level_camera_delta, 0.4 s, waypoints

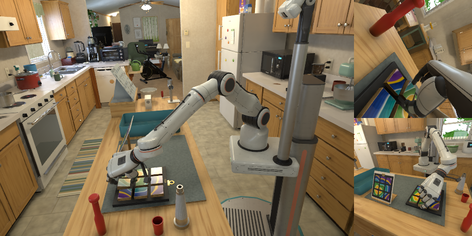R -274 645 819, -9 88 48, -99 -4 -10, 36, tips 21 28 177, 21 106 178, 9 64 89, -14 60 80, -31 59 72. Base. Camera 694, -2 38 92, 100 5 0

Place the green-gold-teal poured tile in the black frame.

R507496501502500480505t501495500i500503500m500497514r500496509l501497509 B500500500
